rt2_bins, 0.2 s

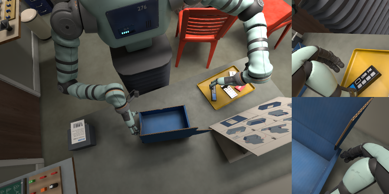R 390 -113 111, 2 27 -96, 99 -16 -3, 81, tips 13 -11 103, 18 89 104, 3 89 105. L 316 345 77, -1 -1 -100, 35 94 -1, 45, tips 13 -11 105, 18 -68 105, 3 -68 105. Base. Camera 555 -33 803, -38 -1 -93, 25 96 -11

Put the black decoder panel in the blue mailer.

0 128 128 128 128 128 128 0 128 128 128 128 128 128 128 128 128 127 127 109 128 128 128 126 128 126 128 128 130 128 128 132 127 128 128 128
